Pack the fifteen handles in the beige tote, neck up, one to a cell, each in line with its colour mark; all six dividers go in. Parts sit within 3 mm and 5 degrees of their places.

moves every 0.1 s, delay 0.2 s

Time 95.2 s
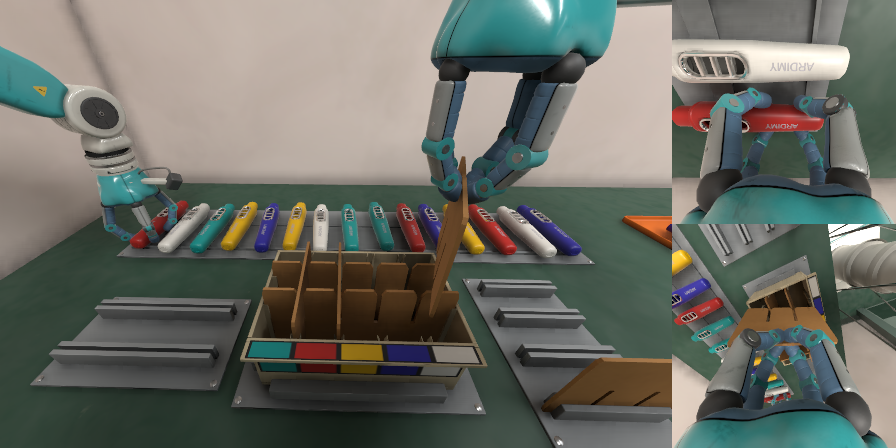C534 R520519294498600498412497453001t500492622i508500623m500507623r492500622e593461296 L411568346501600500569500428035t500523622i527500622m500475623r476500622e391473289 E500534

R480500501501482500500 Lt501484492i476501489m505522490r519501491
R490500501500490500500 Lt501484492i476501489m505522490r519501491
Li476501489m506522490r519501491
R500499499 Lt501485493i476501489m506522490r519501491
Re501498500 Lt501485493i476501489m506522490r519501491
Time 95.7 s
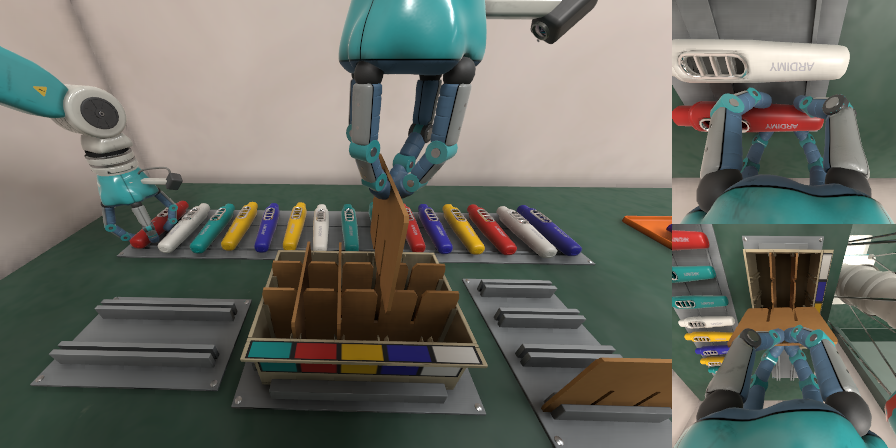C534 R511519296498600498428497430001t500492622i508500623m500507623r492500622e584462298 L411568346501600500569500428035t500523622i527500622m500475623r476500622e391473289 E500534

Lt501485493i476501489m506522490r519501491
Lt501485493i476501489m506522490r519501491
Lt501485493i476501489m506522490r518501491
Lt501485493i476501489m506522490r518501491
R501500499 Lt501485493i476501489m506522490r518501492
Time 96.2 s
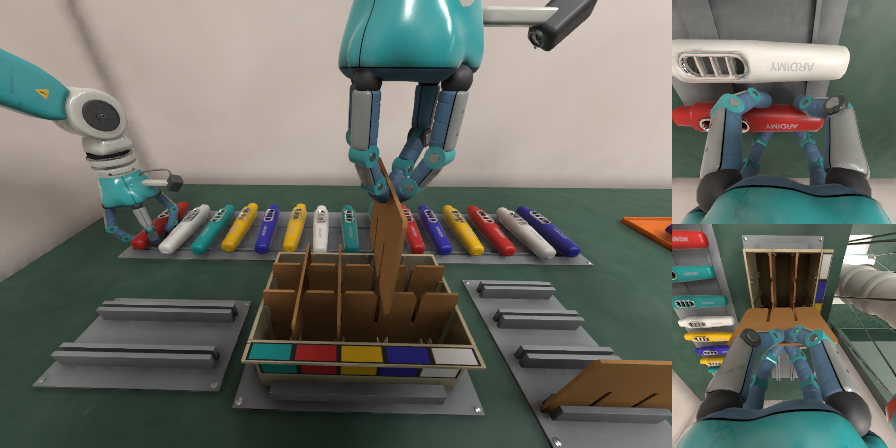C534 R511520296498600498428497431001t500492622i508500623m500507623r492500622e584462298 L411569346501600500569500428035t500523622i527500622m500475623r477500622e392474289 E500534

R501505498499502500500 Lt501485493i477501489m506522490r518501492
R501509498498502500500 Lt501485493i476501489m506522490r518501492
R500510499 Lt501485493i476501489m506522490r518501492
R500512499 Lt501485493i476501489m506522490r518501492
R500519499 Lt501485493i476501489m506522490r518501492
R500528499 Lt501485493i476501489m506522490r518501492
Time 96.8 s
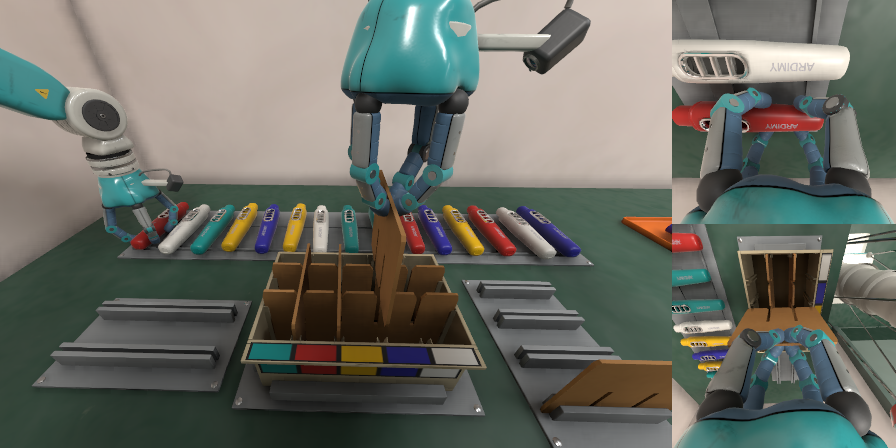C534 R511524295498600496427496432001t500492622i508500623m500507623r492500622e584465298 L411569346501600500569500428035t500523622i527500622m500475623r477500622e391474289 E500534

R501539500 Lt501485493i477501489m506522490r518501492
R500543499 Lt501485493i477501489m506522490r518501492
R500536499e498521499 Lt501485493i476501489m506522490r518501492
R500523499e497511500 Lt501485493i476501489m506522490r518501492
R500510499 Lt501485493i476501489m506522490r518501492
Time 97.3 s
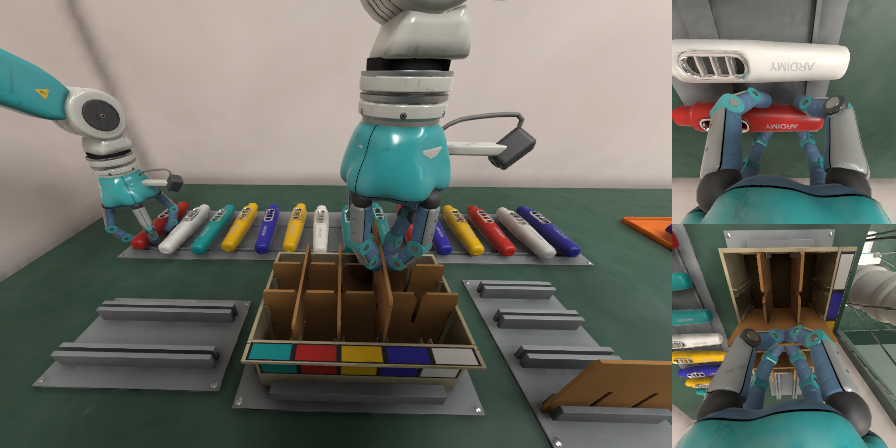C534 R511542295498600496427495432001t500492622i508500623m500507623r492500622e583475298 L411569346501600500569500428035t500523622i527500622m500475623r477500622e391474289 E500534

Lt501485493i477501489m506522490r518501492
Lt501485493i477501489m506522490r518501492
Lt501485493i476501489m506522490r518501492
R501501499t500509495i486500492m501485492r513500492 Lt501485493i476501489m506522490r518501492
R501502499t500502499i497500499m500497499r502500499 Lt501485493i476501489m506522490r518501492
Rt500499500i501500500m500501500r499500500 Lt501485493i477501489m506522490r518501492
Rt500498500i503500500m500502500r497500500 Lt501485493i477501489m506522490r518501492
R501498499t500497499i504500499m500503499r496500499 Lt501485493i476501489m506522490r518501492
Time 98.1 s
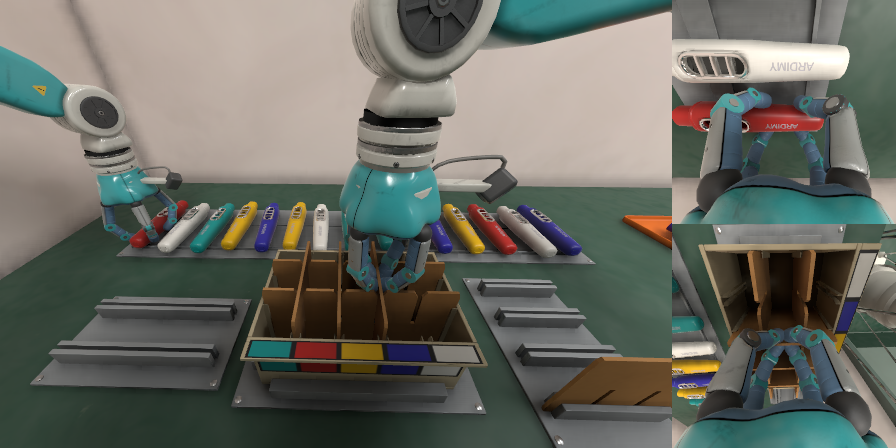C534 R511547295498600496427495432003t500491623i508500623m500508624r492500623e582477298 L411568346501600500569500428035t500523622i527500622m500475623r477500622e391473289 E500534

R501487499500501500500t500494500i507500500m500508500r493500500 Lt501485493i476501489m506522490r518501492
R507478496500506499500t500486499i515500500m500516499r485500500 Lt501485493i476501489m506522490r518501492
R522477491499516498500t500489501r487500501 Lt501485493i477501489m506522490r518501492
R534484487498526498500i508500500m500508500r492500501 Lt501485493i477501489m506522490r518501492
R539493485497531497500t500499501i503500501 Lt501485493i476501489m506522490r518501492
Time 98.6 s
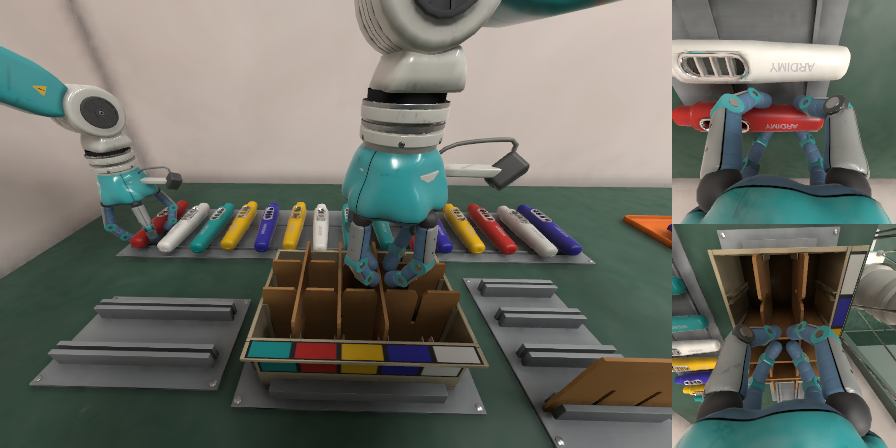C534 R513541294498600496422496437023t500481622i518500622m500518623r483500622e587473298 L411568346501600500569500428035t500523622i527500622m500475623r477500622e391473289 E500534

R540498484497532496500 Lt501485493i476501489m506522490r518501492
R539499484498532496500 Lt501485493i476501489m506522490r518501492
R538499485498532496500 Lt501485493i477501489m506522490r518501492
R538499485498532497500 Lt501485493i477501489m506522490r518501492
R538500485498532497500e537494477 Lt501485493i476501489m506522490r518501492
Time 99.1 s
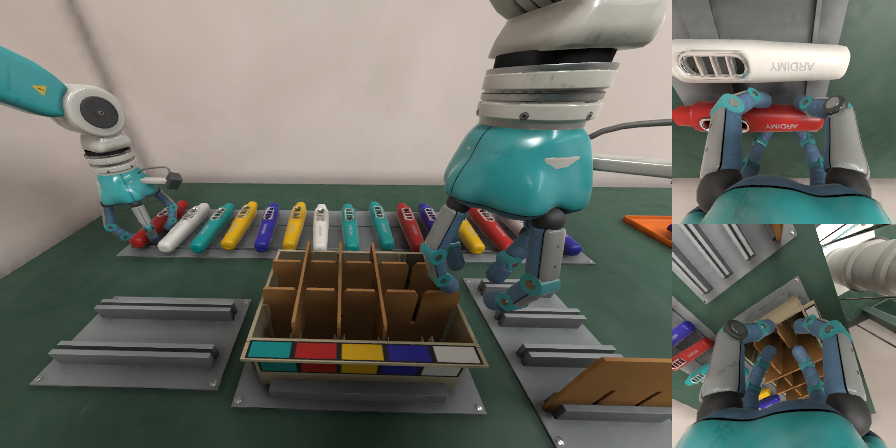C534 R533538287501600491401499484032t500478623i523500623m500523623r477500623e603472292 L411568346501600500569500428035t500523622i527500622m500475623r477500622e391473289 E500534

R539500484499532497500e538492473 Lt501485493i476501489m506522490r518501492
R539500484499532497500e537491470 Lt501485493i476501489m506522490r518501492
R539500484499532498500e536493465 Lt501485493i477501489m506522490r518501492
R536499486499528498500e532491465 Lt501485493i477501489m506522490r518501492
R528499489499521498500e524492471 Lt501485493i476501489m506522490r518501492
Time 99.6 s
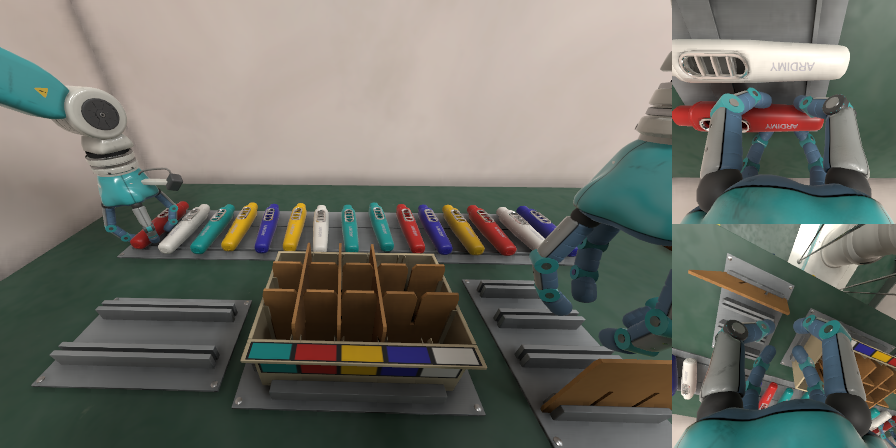C534 R556539278499599487413506549032t500478623i523500623m500523623r477500623e627468275 L411568346501600500569500428035t500523622i527500622m500475623r477500622e391473289 E500534

R518499492499514499500 Lt501485493i476501489m506522490r518501492
R508499496 Lt501485493i476501489m506522490r518501492
Lt501485493i477501489m506522490r518501492
R500499500500500499500 Lt501485493i477501489m506522490r518501492
Lt501485493i476501489m506522490r518501492
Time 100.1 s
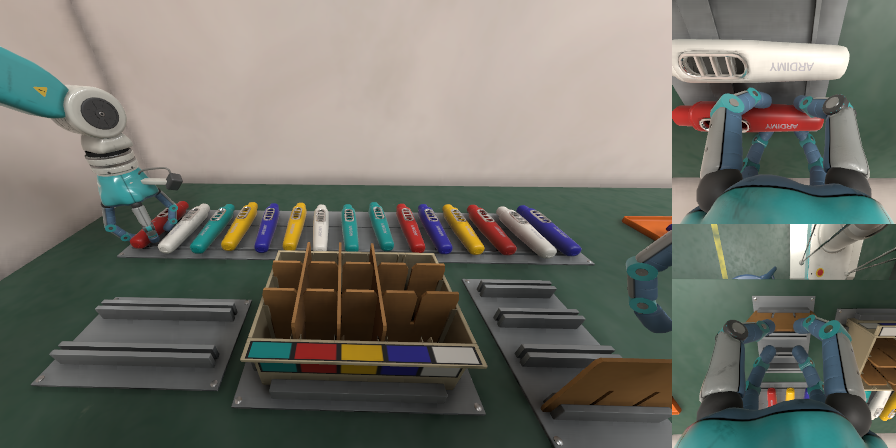C534 R566539274497599486431508571032t500478623i523500623m500523623r477500623e635466265 L411568346501600500569500428035t500523622i527500622m500475623r477500622e391473289 E500534

Lt501485493i476501489m506522490r518501492
R500501499501500500500t500506500i495500500m500496500r505500500 Lt501485493i476501489m506522490r518501492
R500508499504500500500 Lt501485493i477501489m506522490r518501492
R500515499506500501500t500506500i494500500m500496500 Lt501485493i477501489m506522490r518501492
R500519499t500506500i494500500m500495500r505500500 Lt501485493i476501489m506522490r518501492
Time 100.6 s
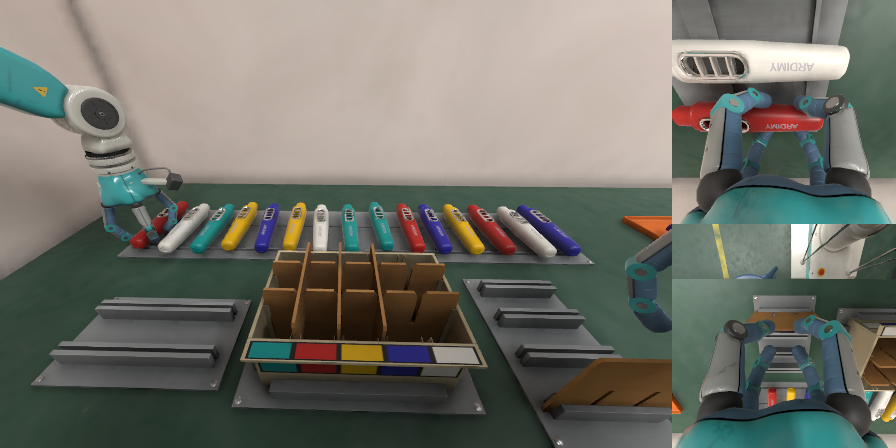C534 R566540275498599487431508572028t500480624i521500623m500522623r479500623e635467266 L411568346501600500569500428035t500523622i527500622m500475623r477500622e391473289 E500534

R500517499501500500500t500506500i494500500r505500500 Lt501485493i476501489m506522490r518501492
R500509499t500506500i494500500m500495500r505500500 Lt501485493i476501489m506522490r518501492
Rt500506500i494500500m500495500r505500500 Lt501485493i477501489m506522489r517501492
Rt500506500i494500500m500495500r505500500 Lt501485493i477501489m506522489r517501492
Rt500506499i494500499m500495500r505500500 Lt501485493i477501489m506522490r517501492
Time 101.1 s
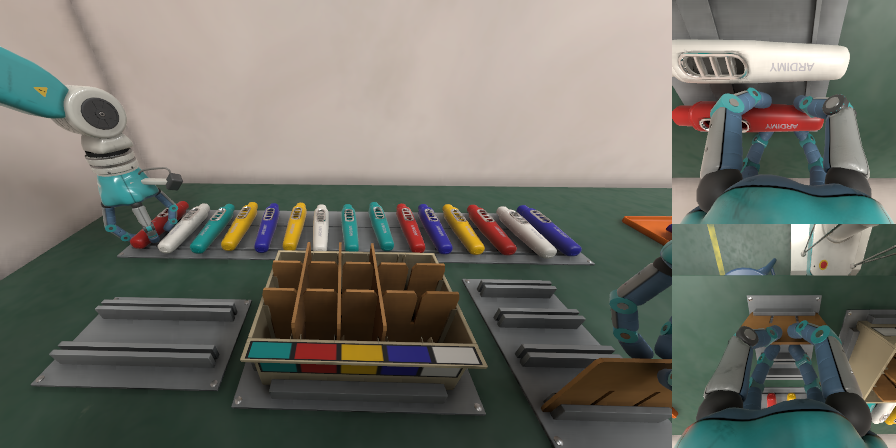C534 R566548274497600491431505572012t500489624i513500624m500516623r486500623e635471266 L411568346501600500569500428035t500523622i527500622m500475623r476500622e391473289 E500534

Rt500501499i493500499m500495500r501500500 Lt501485493i477501489m506522490r517501492
Ri493500499m500499500 Lt501485493i477501489m507522490r517501492
Rt500507496i492500495m500493496r509500495 Lt501485493i477501489m507522490r517501492
R500499499t500514493i484500489m500484491r518500490 Lt501485493i477501489m507522490r517501492
R500494499t500519488i476500481m500476484r526500483 Lt501485493i477501489m507522490r517501492
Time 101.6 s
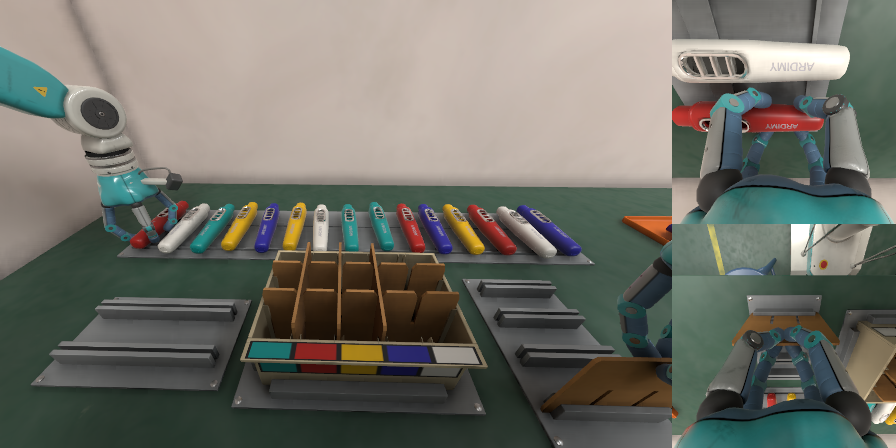C534 R566548274497600491431505572006t500492624i508500625m500512624r488500624e635471266 L411568346501600500569500428035t500523622i527500622m500475622r476500622e391473289 E500534

R500483500497500500500m500478485r524500484 Lt501485493i477501489m507522490r517501492
R499468500495500500500t500518488i477500483r523500485 Lt501485493i477501489m507522490r517501492
R497451501494498500500r522500485 Lt501485493i477501489m507522490r517501492
R491442503497492500500m500480486 Lt501485493i477501489m507522490r517501492
R480445508503483501500 Lt501485493i477501489m507522490r517501492
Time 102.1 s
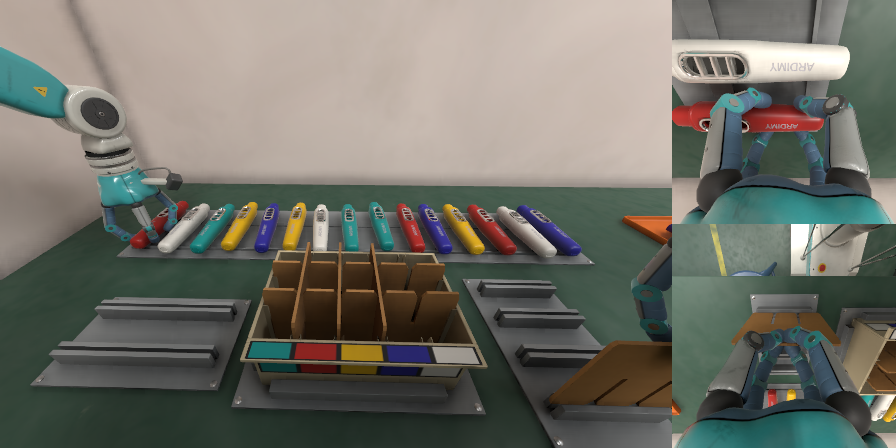C534 R566538275498599487431508572001t500494623i507500623m500509622r491500622e635464265 L411568346501600500569500428035t500523622i527500622m500475622r476500622e391473289 E500534

R470457512506474501500e476480526 Lt501485493i477501489m507522490r517501492
R466473515504470501500 Lt501485493i477501489m507522490r517501492
R465486516502468501500 Lt501485493i477501489m507522490r517501492
R465495515501467500500 Lt501485493i477501489m507522490r517501492
R465498515501468500500 Lt501485493i477501489m507522490r517501492
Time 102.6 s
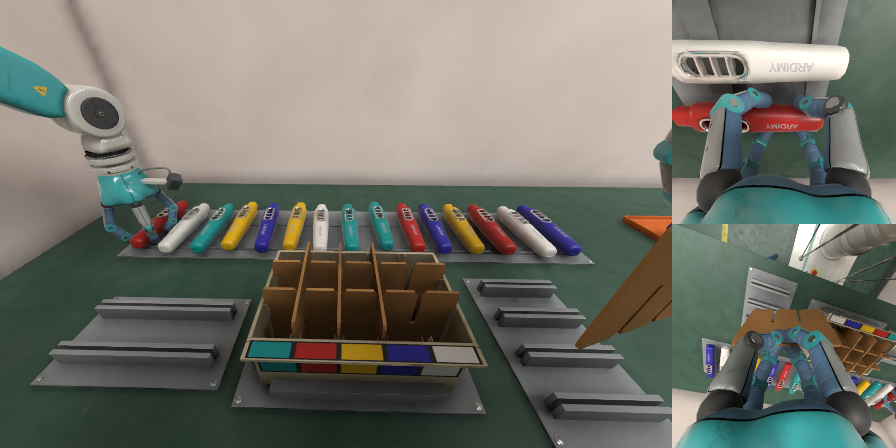C534 R555517280501600491410504543001t500494623i507500623m500509622r491500622e625455275 L411568346501600500569500428035t500523622i527500622m500475622r476500622e391473289 E500534

R465499515500468500500 Lt501485493i477501489m507522490r517501492
R466499515500468500500 Lt501485493i477501489m507522490r517501492
R466499514500467500500 Lt501485493i477501489m507522490r517501492
R467500514501468501500t500519488i478499484m501480487r522499486 Lt501485493i477501489m507522490r517501492
R468502513501469501500e468501512 Lt501485493i477501489m507522490r517501492
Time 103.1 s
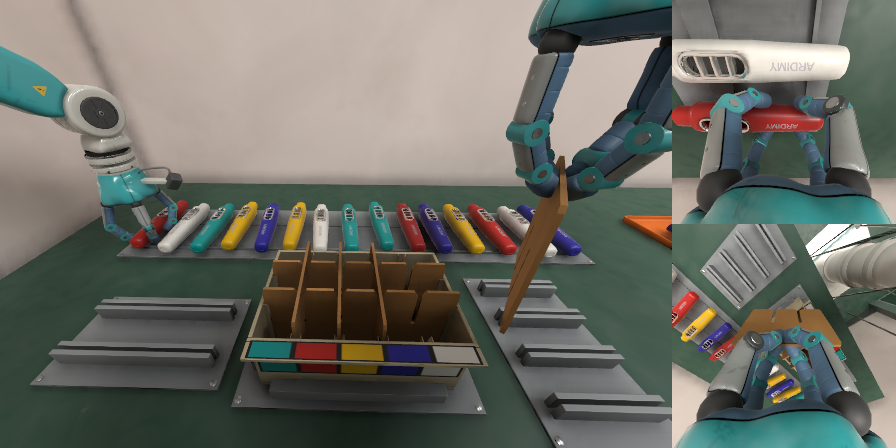C534 R534516290505600494403504477001t500494623i507500623m500509622r491500622e601458293 L411568346501600500569500428035t500523622i527500622m500475622r476500622e391473289 E500534

R474505510500472500500e473503510 Lt501485493i477501489m507522490r517501492
R484507506500478500500 Lt501485493i477501489m507522490r517501492
R494507502501486501500t500519487i478499484m501480487r522499485 L500498500501500500500t501485493i477501489m507522490r517501492
R499506499500494500500 L501501498t501485493i477501489m507522490r517501492
Ri478499484m501480487r522499485 Lt501485493i477501489m507522490r517501492
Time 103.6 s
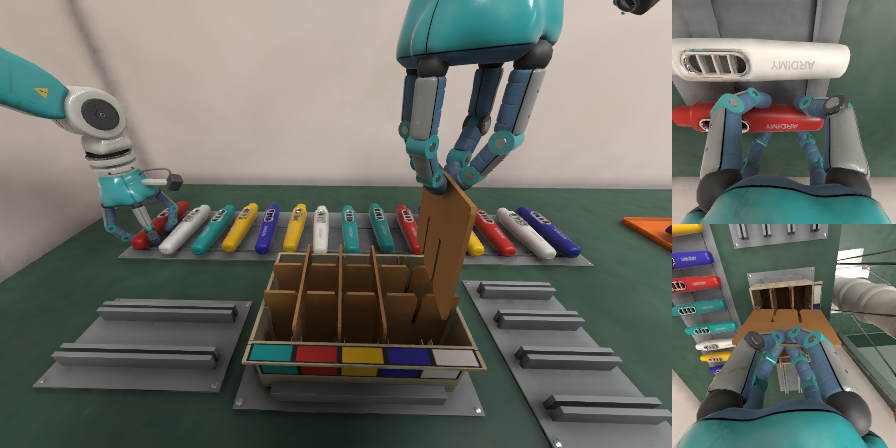C534 R521520296506600498426503433001t500494623i507500623m500509622r491500623e590462297 L411569346501600500569500428035t500523622i527500622m500475622r476500622e392474289 E500534

Ri478499484m501480487r522499485 Lt501485493i477501489m507522490r517501492
Ri478499484m501480487r522499485 Lt501485493i477501489m507522490r517501492
R501500499501500501500i478499484m501480487r522499485 Lt501485493i477501489m507522490r517501492
R502503500503501504500i478499484m501480487r522499485 Lt501485493i477501489m507522490r517501492
R502507500504501505500i478499484m501481487r522498485 Lt501485493i477501489m507522490r517501492
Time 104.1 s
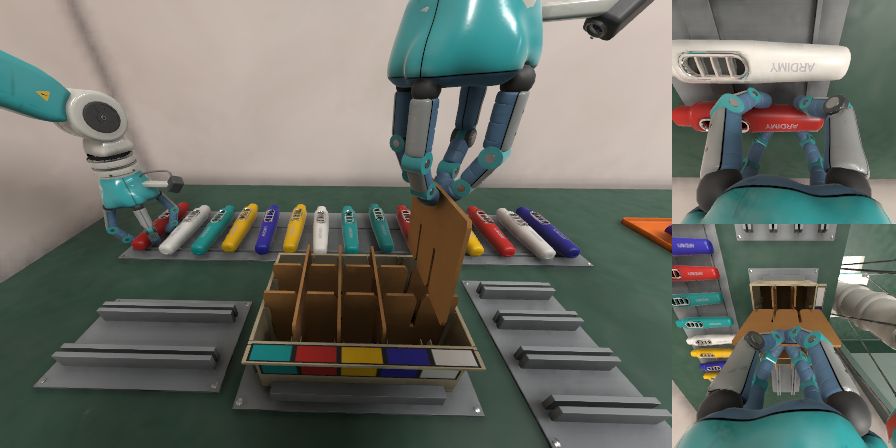C534 R521521296506600498428503431001t500494623i507500623m500509622r491500623e589462297 L411569346500600501569500428035t500523622i527500622m500475622r476500622e392474289 E500534

R502509499503501504500i478499484m501481487r522498485 L500498499t501485493i477501489m507522490r517501492
R501512499i478498484m501481487r522498485 Lt501485493i477501489m507522490r517501492
R500517499t501519486i478498484m502481487r521498485 Lt501485493i477501489m507522490r517501492
R500526499i478498484m502481487r521498485 Lt501485493i477501489m507522490r517501492
R500539499t501519486i478498484m502481487r521498485 Lt501485493i477501489m507522490r517501492
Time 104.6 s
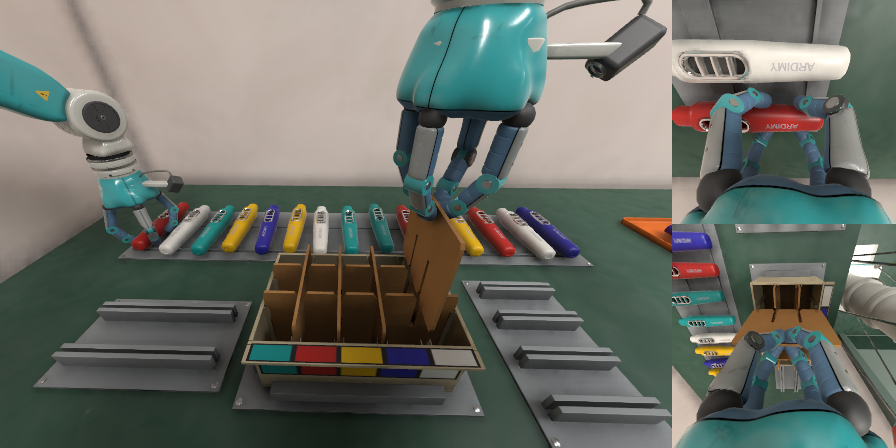C534 R521526296500600502427502432001t500494623i507500623m500509622r491500623e593467296 L411569346501600501569500428035t500523622i527500622m500475622r476500622e392474289 E500534

R500544499t501519487i478498485m502481488r521498486 Lt501485493i477501489m507522490r517501492
R501538500t501519487i478498485m502481488r521498486 Lt501485493i477501489m507522490r517501492
R501526500t501520487i478498485m502481488r521498486 Lt501485493i477501489m507522490r517501492
R500512499501500500500t501520487i478498485m502481488r521498486 Lt501485493i477501489m507522490r517501492
Ri478498485m502481488r521498486 Lt501485493i477501489m507522490r517501492
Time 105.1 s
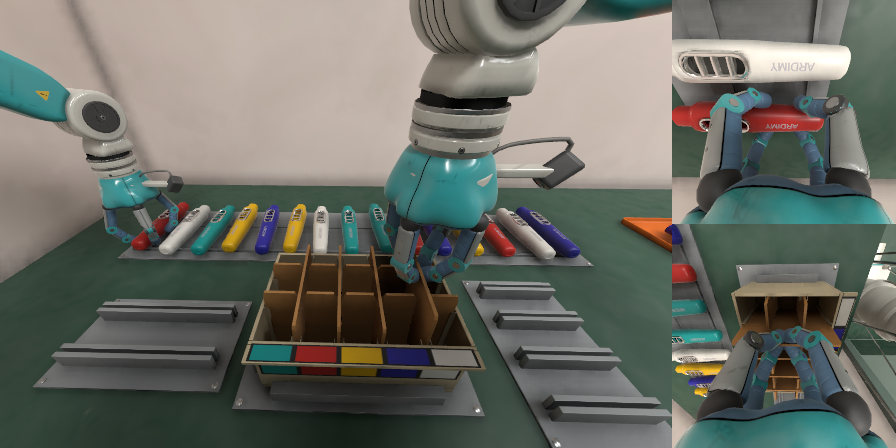C534 R521547296500600502427501432001t500494623i507500623m500509622r491500623e592479296 L411569346501600501569500428035t500523622i527500622m500475622r476500622e392474289 E500534

Rt501520486i478498485m502481488r521498486 Lt501485493i477501489m507522490r517501492
Rt501520486i478498485m502481488r521498486 Lt501485493i477501489m507522490r517501492
Rt500513492i486499491m501488493r513499492 L501495499t501485493i477501489m507522490r517501492
R501502500t500502499i497500499m500498499r502500499 L502485499t501485493i477501489m507522490r517501492
Rt500499500i501500500m500501500r499500500 L509475498502502499500t501485493i477501489m507522490r517501492
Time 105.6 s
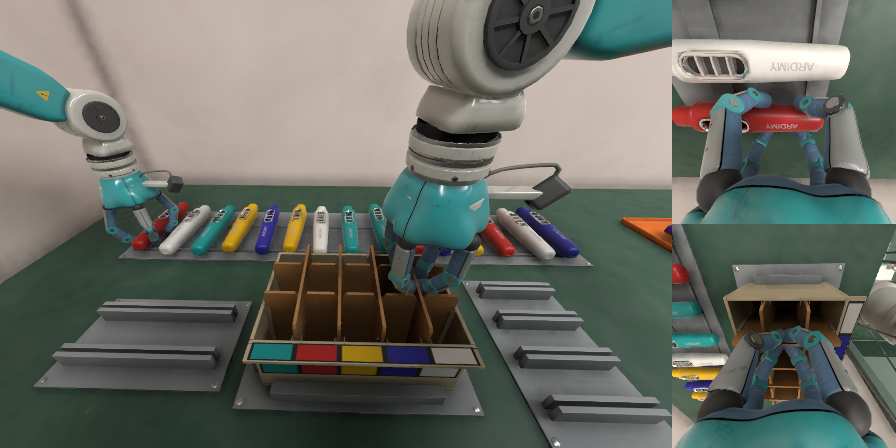C534 R521548296500600503427501432001t500494623i507500623m500509622r491500623e592480296 L411569346501600501569500428035t500523622i527500622m500475622r476500622e391474289 E500534

Rt500498500i502500500m500503500r497500500 L525470494506507497500t501485493i477501489m507522490r517501492
R500499500t500497499i503500499m500504500r496500500 L540469490510511495500t501485493i477501489m507522490r517501492
R500489499t500493499i506500499m500508500r492500500 L549471487512513494500t501485493i477501489m507521490r517501492
R502476504497501501500t500484499i517500500m500519501r481500501 L553473486513514493500t501485493i477501489m507521490r517501493
R507462515490504506500t500482499i519500499m500519501r479500500 L554474485513515492500t501485493i477501489m507522490r517501493e502479498
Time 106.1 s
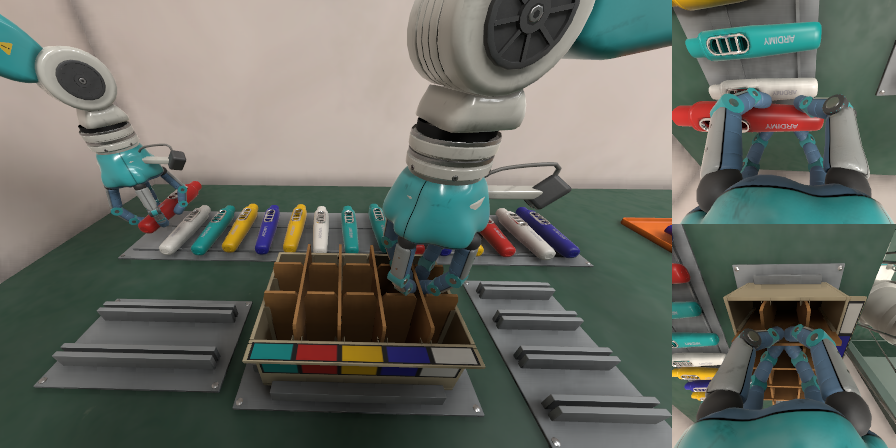C534 R521547296500600502427501432007t500490624i510500623m500511622r490500622e592480296 L424555343506599511560505420035t500523622i527500622m500475622r476500622e388463286 E500534

R512454527482508509500t500488500i513500500m500512501r488500501 L554474485513515492500t501485493i476501489m507522490r517501493e505482500
R515453537476511512500t500496500m500504500r496500500 L555474486513515493500t501485493i476501489m507522490r517501492
R516454543472513512500 L555475486514515493500t501485493i477501489m507522490r517501492
R516456544473516511500i500500501m500499500 L554475486514515492500t501485493i477501489m507522490r517501492
R510458542476520508500r501500500 L554474486514515492500t501485493i477501489m507522490r517501493
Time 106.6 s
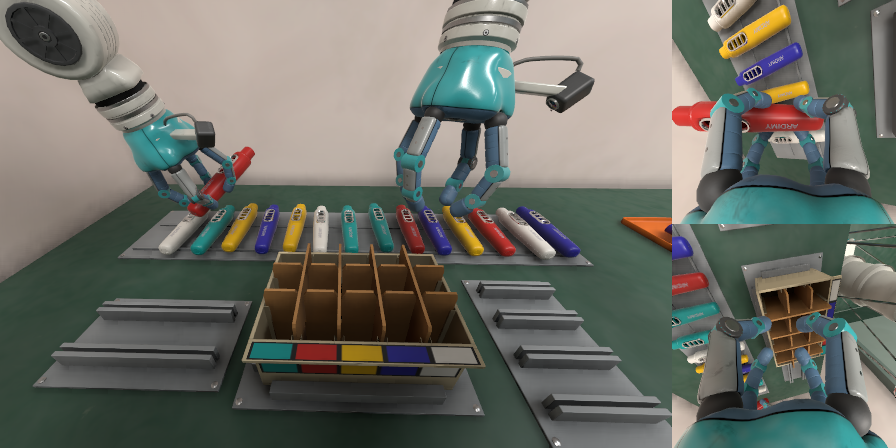C534 R527524312481594470420468450041t500473623i527500623m500528623r472500623e600472294 L457540334528590532535522409035t500523622i527500622m500475622r476500622e390452286 E500534

R501462539480524505500 L554474486513515493500t501485493i476501489m507522490r517501493
R490466536483526503500 L553475486513515493500t501485493i476501489m507522490r517501493
R479472533486528502500e471491508 L550476487513514493500t501485493i477501489m507522490r517501492
R472479527489526501500e472491507 L544479488511512494500t501485493i477501489m507522490r517501492
R473486518492520501500 L533484490508509495500t501485493i477501489m507522490r517501492
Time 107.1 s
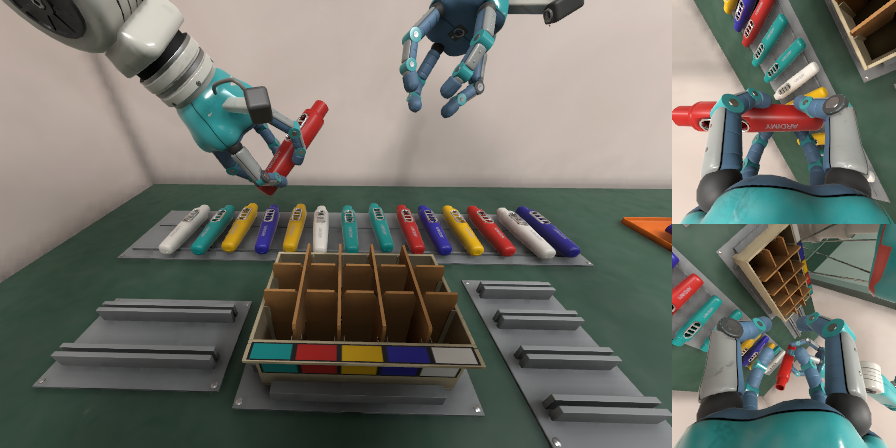C534 R524504333454575453414449504040t500473623i527500623m500527623r473500623e588469298 L487527327550576542514541410035t500523622i527500622m500475622r476500622e396455290 E500534

R480492511495513502500 L522489493505506497500t501485493i476501489m507521490r517501493
L510494497t501485493i476501489m507521490r517501493
R498498500 Lt501485493i477501489m507522490r517501493
Lt501485493i477501489m508522490r517501492
Lt501485493i476501489m508522490r517501492
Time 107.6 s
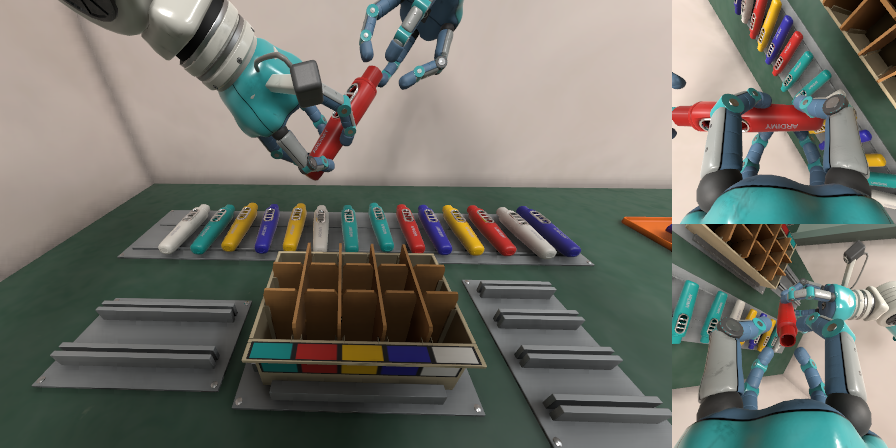C534 R515500339443570457418449526040t500473623i527500623m500527623r473500623e581467299 L497522325557570543507548413035t500523622i527500622m500475622r476500622e400456292 E500534

Lt501485493i476501489m508521490r517501492
L500498499t501485493i477501489m508521490r517501493
Lt501485493i477501489m508522490r517501493
L499499499t501485493i476501489m508522490r517501493
Lt501485493i476501489m508521490r517501492
Lt501485493i477501489m508521490r517501492
Lt501485493i477501489m508521490r517501492
Rt500502500i497500500m500498500r502500500 Lt501485493i476501489m508521490r517501493
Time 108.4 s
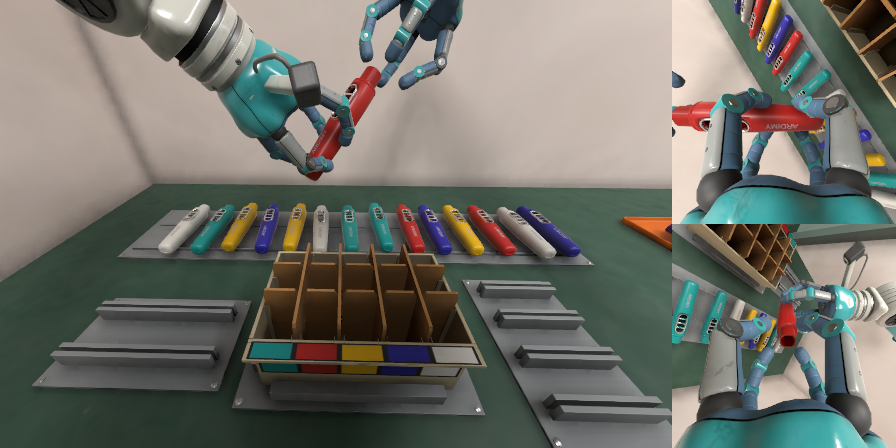C534 R515500339443570457418449526040t500473623i527500623m500527623r473500623e581467299 L497522325557570543507548412035t500523622i527500622m500475622r476500622e400457292 E500534

R495500500t500505500i494500500m500496500r504500500 Lt501485493i476501489m508521490r517501493
R489502501499499499500m500496500r504500500 Lt501485493i476501489m508521490r517501493
R487504498t500505500i494500499m500496500r504500500 Lt501485493i477501489m508522490r517501492
R489506495t500505500i494500499m500495500r504500500 Lt501485493i477501489m508522490r517501492
R495505496t500505500i494500500r504500500 L501498499t501485493i477501489m508521490r517501492
R499502498t500505500m500495500r504500500 Lt501485493i477501489m508521490r517501492
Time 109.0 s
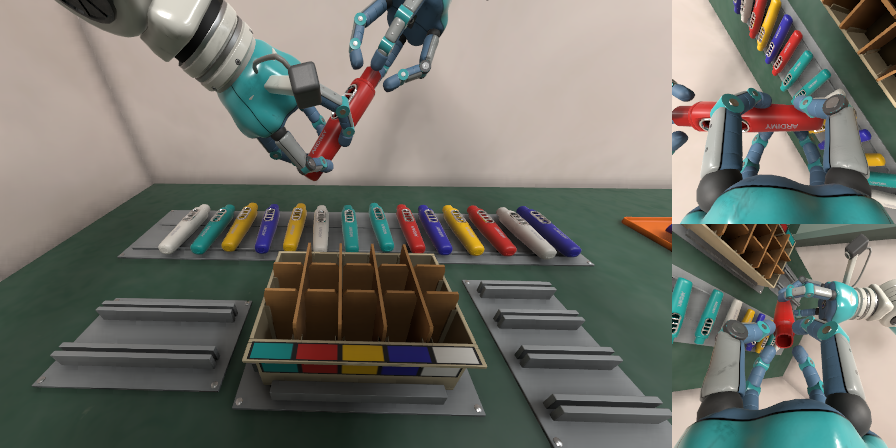C534 R511502339444570456417450526030t500479623i521500623m500523623r477500623e577468299 L497522325557570543507548412035t500523622i527500622m500475622r476500622e400457292 E500534

Rt500505500i495500500m500495500r504500500 Lt501485493i476501489m508521490r517501493
Rt500505500i500500499m500495500r504500500 Lt501485493i476501489m508522490r517501493
R500498499t500499500i500500499m500495500r505500500 Lt501485493i475501488m508522490r516501492
Rt500499499m500500499r505500500 Lt501485493i476501489m508522490r517501493
Rm500500499r503500500 Lt501485493i477501490m508522490r517501493
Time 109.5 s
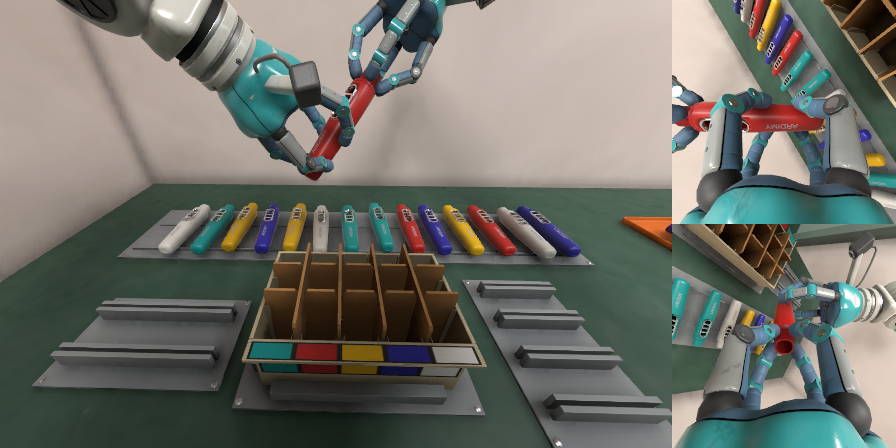C534 R510503338444570456417450526019t500484624i517500623m500517624r483500623e577469299 L497522325557570543508548412035t500523622i527500622m500475622r476500622e400457292 E500534

Rt500509497i492500497m500491496r507500497 L500498499501500500500t501485493i478501490m508522490r517501493
Rt500515494i482500491m500481491r516500491 Lt501491496i486501495m505514495r510501496
R500498499t500519490i475500485m500475485r523500484 Lt500498499i497500499m501503499r502500499
Rt500516491i478500487m500477487r521500487 L500498499t500501500i501500500m500499500r499500500
Rt500512494i483500492m500483491r515500492 Lt500502500i502500500m500498500r498500500
R501498499 L499497498t500503500i503500500m500497500r497500500
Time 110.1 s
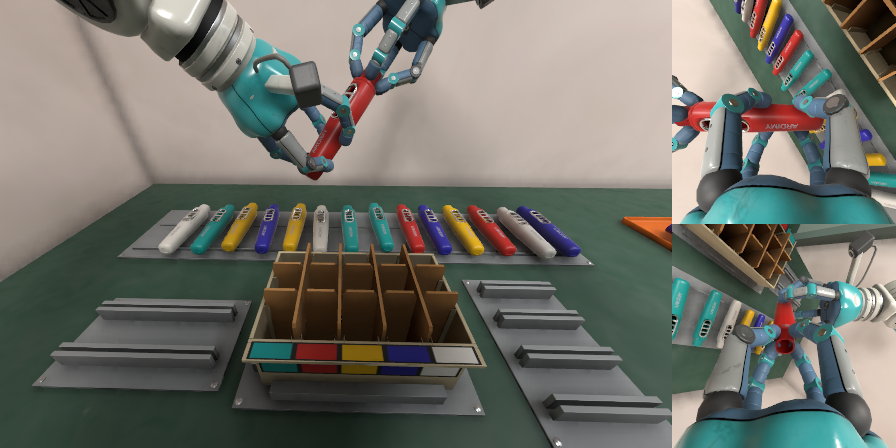C534 R510503338444570456417450526016t500486623i516500622m500515623r486500622e577469299 L497522325557569543508548413038t500525622i528500622m500473623r475500622e400457292 E500534

L494492495t500507500i506500500m500495500r493500500
R499498497501498499500i483500491 L484488493498498501500t500513500i512500500m500489500r487500500e488484492
R496497492505494497500 L468488493494493503500t500510501m500490500e482476486
R492495484510489496500 L455494498490488506500i505500500m500493500r493500500e480476483
R489494476515483493500 L447507505486482508500m500498500e485481485
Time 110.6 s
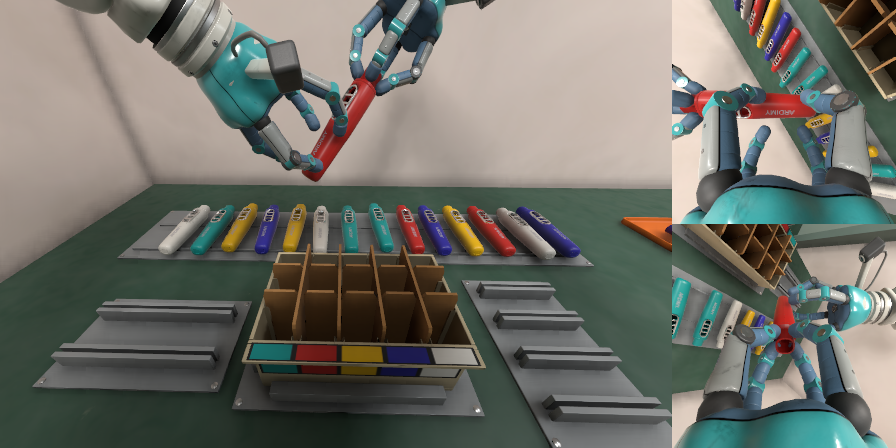C534 R510503337447572456415451521016t500486623i516500623m500515623r486500623e577468299 L490519323554572543511545411059t500537623i538500622m500464623r464500623e395451289 E500534

R486492472519479492500 L450517513483478510500t500501500i499500501
R484491469520477491500 L460525518481477510500
R485492468521477490500 L475533522480478510500
R485492468521476490500 L491541525479478510500
R485495468520477491500e489475497 L505543526480479510500
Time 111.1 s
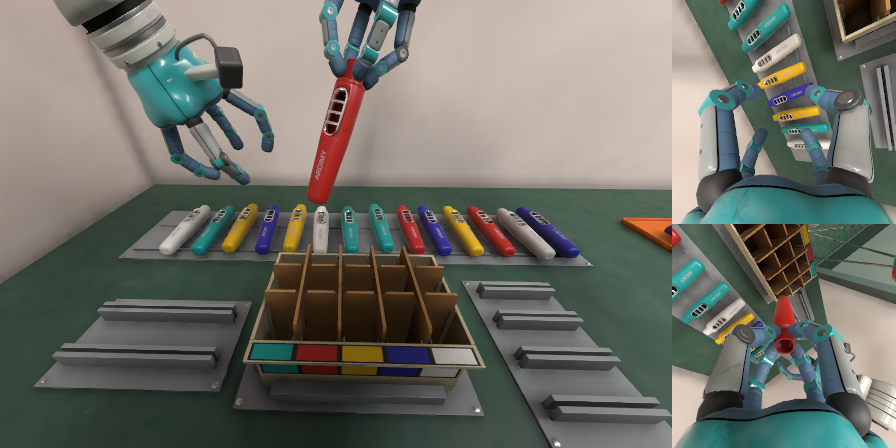C534 R503500322475592470410466471016t500486623i516500623m500515623r486500623e577459299 L466530331524592532540520411064t500539623i539500623m500461623r462500623e395447287 E500534

R486501470519478491500e487480497 L514543525482482509500
R487507472517480492500e485487498 L518540523484484508500
R490516479511486495500t500513493r514500492 L515532519487487506500
R495521488506493497500 L511522514491490504500
R498515494503497499500 L505512507
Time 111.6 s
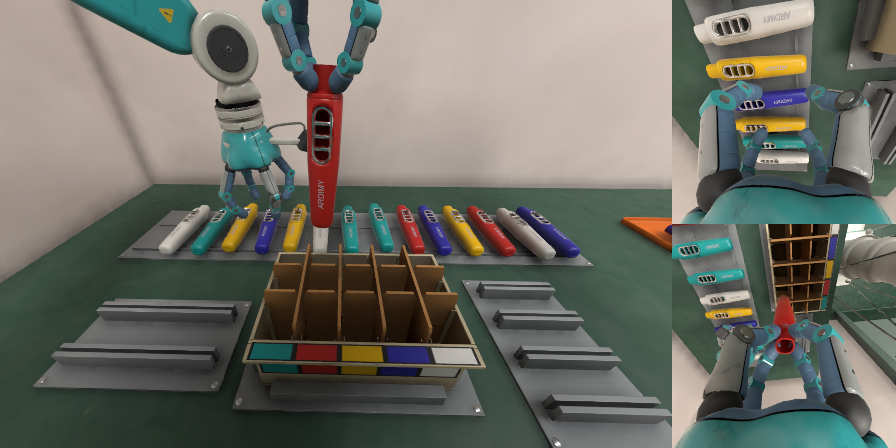C534 R497502308495600495425493434016t500486623i516500623m500515623r486500623e571450298 L471552342504600505564502423064t500539623i539500623m500462623r462500623e416462298 E500534

L501502502500498501500
R500499499500500500500
L500498500
hold
R500500499 L501499499t500496500i496500500m500504500r504500500
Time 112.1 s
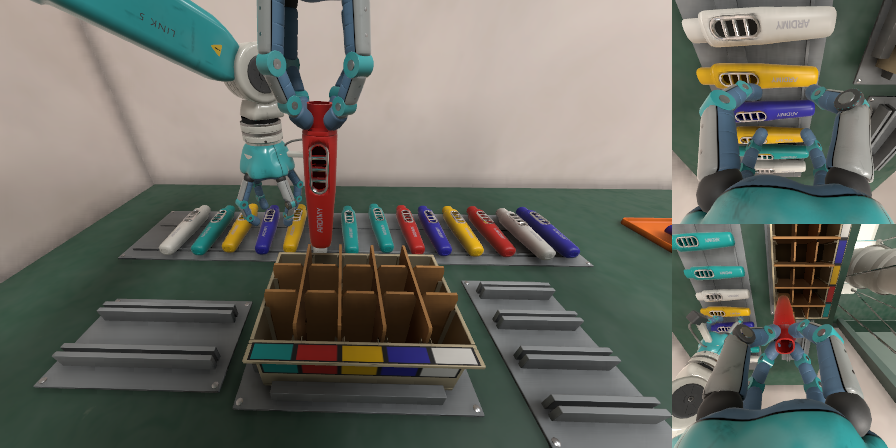C534 R496508306497600498428497431016t500486623i516500623m500515623r486500623e569452298 L473556345500600500569500428064t500539623i539500623m500462623r462500623e426471300 E500534

R499507499500500498500 L507503498t500495500i495500500m500505500
R500517500499500497500 L513510498t500495500i495500500m500505500r504500500
R500529500 L515518498t500495500i495500500m500505500r504500500
R500539500 L513523498t500495500i494500500m500505500r504500500
R500543499i483501491m499482491r513501493 L508522498t500495500i495500500m500505500r504500500
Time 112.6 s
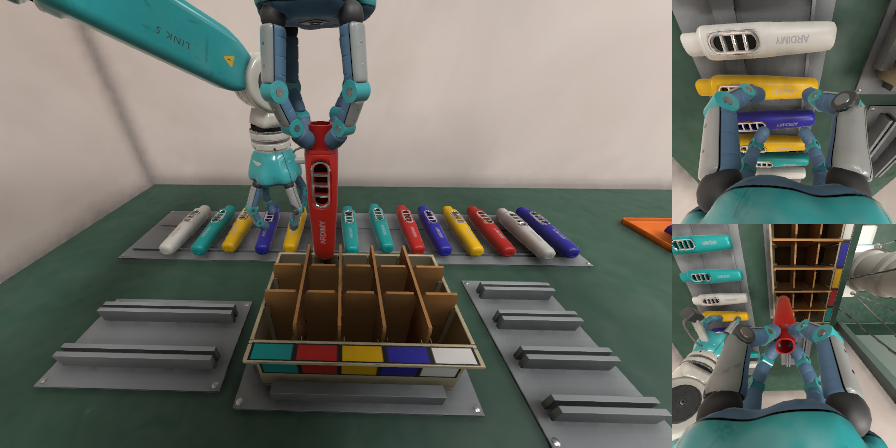C534 R496514307499600497428498431016t500486623i516500623m500515623r486500623e568454299 L477560345500600500569500428055t500534623i535500623m500466623r465500623e429473300 E500534

R500541499501500500500e498520501 L503517499t500495500i495500500m500505500r504500500
R500532499 L500509499t500495500i494500500m500505500r504500500
R500523499t500514492i482501489m499481489r514501492 Lt500495500i499500500m500500501r504500500
R500512499i483501490m499482490r513501493 Lt500495500m500499500r504500501
Ri483501490m499482490r513501493 Lt500497500r504500501
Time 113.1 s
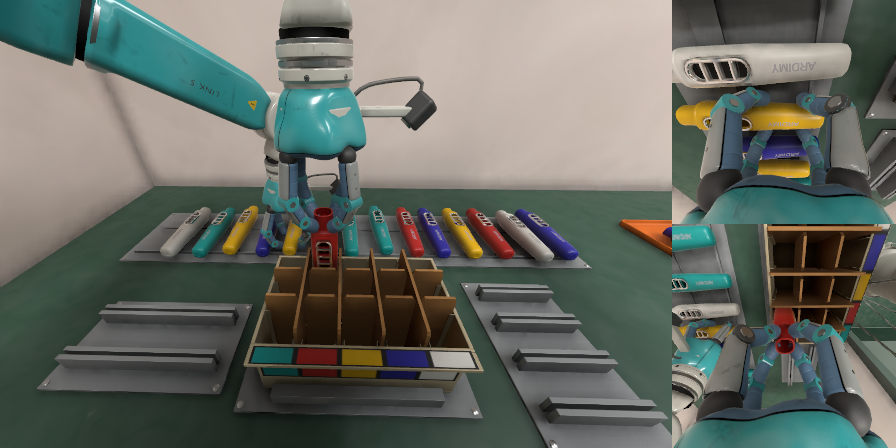C534 R496537307499600498428498431016t500486623i516500623m500515623r486500623e566468300 L480570344500600500569500428041t500526623i529500624m500471624r471500623e435482298 E500534

Rt500515492i481501490m499480489r516501492 Lt500497499i493500498m500508498r504500499
Rt500517491i479501488m499478487r518501490 Lt500491496i483500494m500518494r513500495
Rt500518489i477501486m499476485r520501488 Lt500484492i475500489m500526489r522500489
Ri477501486m499476485r520501488 Lt500483492i475500488m500526488r523500489
R501500499t500514492i482501490m499481490r515501492 Li476500489
Rt500505498i494500497m500493497r505500498 Lt500485493
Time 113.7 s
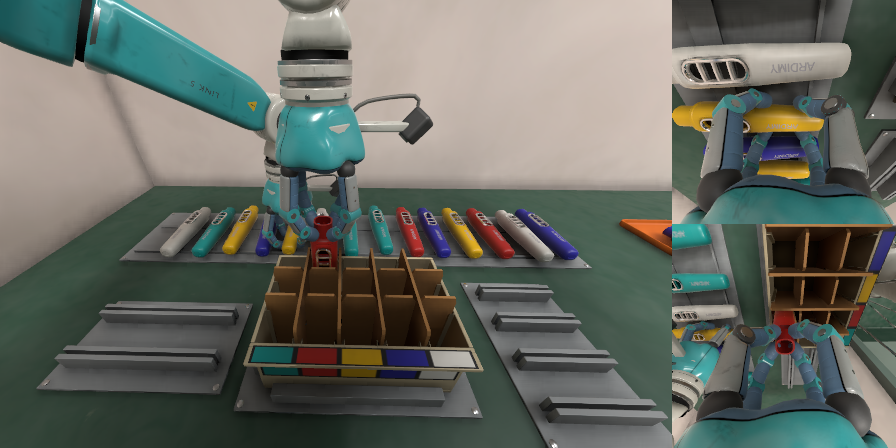C534 R496538307499600498428498431015t500486623i516500622m500515623r486500622e566469300 L480570344500600500569500428035t500522622i525500623m500473623r475500622e435482298 E500534

R501501499t500499500i501500500m500501500r499500500
Rt500498500i502500500m500502500r498500500
Rt500497500i503500500m500503500r497500500
R500498499t500496500i504500500m500504500r496500500
R501494499t500489500i511500501m500511501r488500501
R503479500498500501500t500491500i508500501r487500501
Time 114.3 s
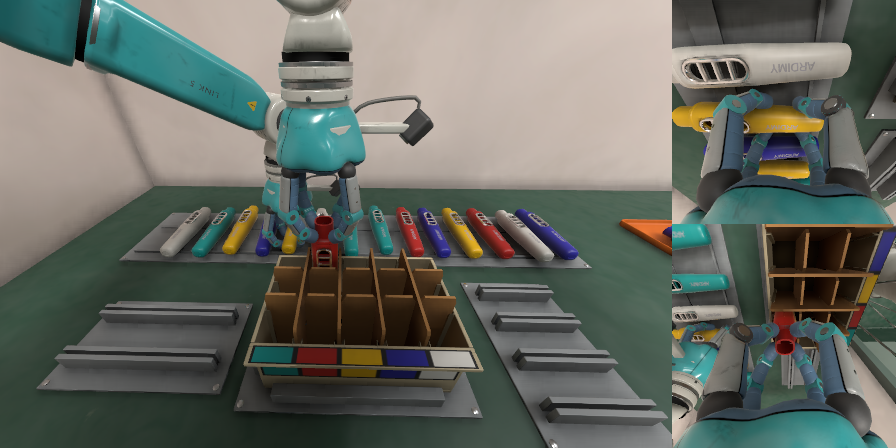C534 R496538307499600498428498431022t500482623i519500623m500518623r483500622e566469300 L480570344500600500569500428035t500522622i525500622m500474623r475500622e435482298 E500534

R509464500494502503500i505500500m500507500r492500500 L500496499
R524459501484508506500m500502500r497500500 L501485498501501499500
R537461505474513508500 L503472497504504498500
R536466512472515509500 L508464492510510496500
R528470517474516508500 L512460485515517493500
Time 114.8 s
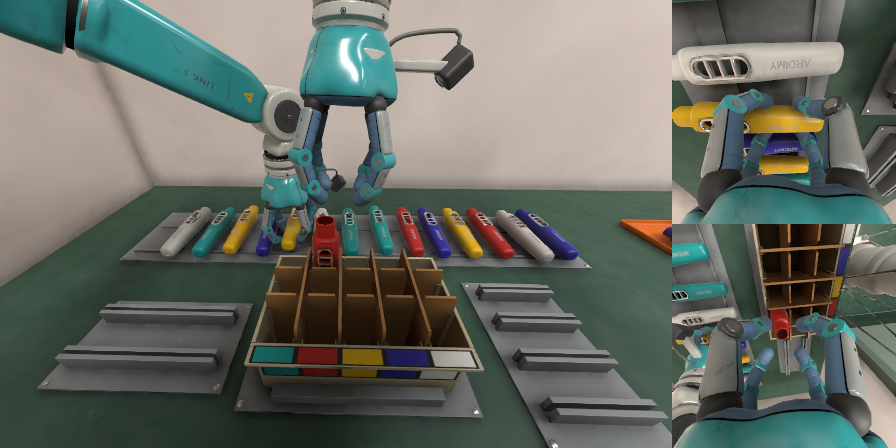C534 R506522308490597476422478442040t500473623i526500623m500527623r473500623e579465299 L480565344502600503567501426035t500522622i525500622m500474623r475500622e432477299 E500534

R520473525478520506500 L514459480518521490500
R515474535481526505500e503500500 L516460478520523489500
R509477543484530505500e495498502 L517461478521524489500
R503478548488532504500 L516461478521525489500
R499483542491528504500 L516461477521524489500
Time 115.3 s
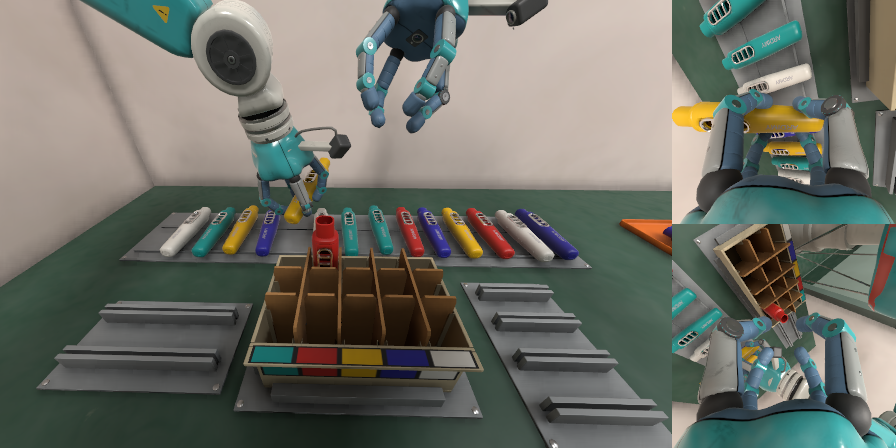C534 R515508322465580451413453487040t500473623i526500623m500527623r473500623e586467298 L487545336522593529541518410035t500522622i525500622m500474623r475500622e420458298 E500534

R499487531494521504500 L515462478521523490500
R500492518496512502500 L513467482518520491500
L510475487513515493500
L506486493507509496500
R500499499 L502494498503503499500
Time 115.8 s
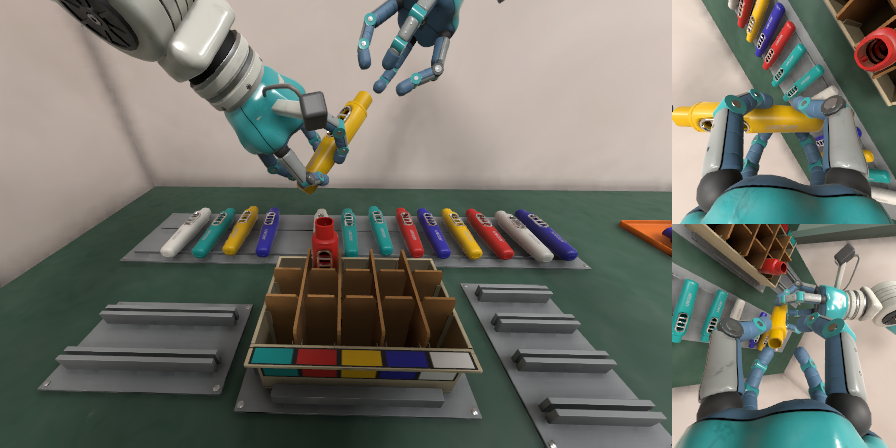C534 R515501340443570458418449527040t500473623i526500623m500527623r473500623e581468299 L496527326554572543509546412035t500522622i525500622m500474623r475500622e405453294 E500534

L501497499
hold
L500499499
hold
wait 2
L500499499
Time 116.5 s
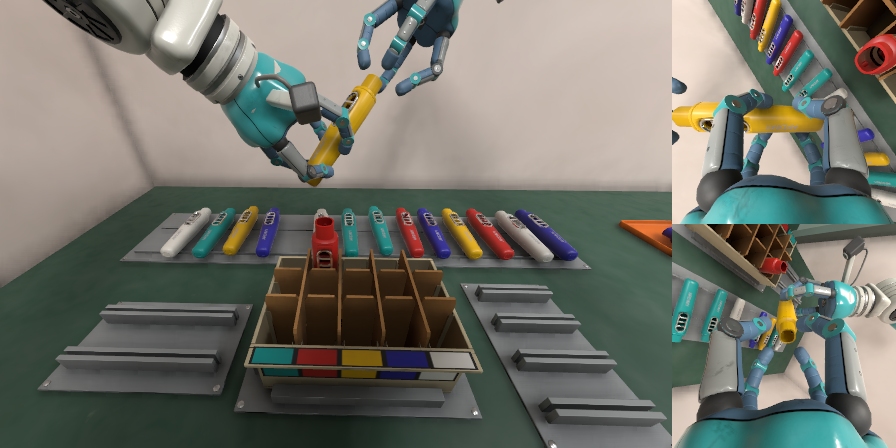C534 R515502340443570458418449527040t500473623i526500623m500527623r473500623e581468299 L497524325558569544506550413035t500522622i525500622m500474623r475500622e403453293 E500534

Li478499490m500524489r522499489
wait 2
R496501498t500505500i496500500m500495500r504500500
R491504496
R490506494t500505500i496500500m500495500r505500500
R492507494t500505500i495500500m500495500r505500500
Rt500505500m500495500r505500500
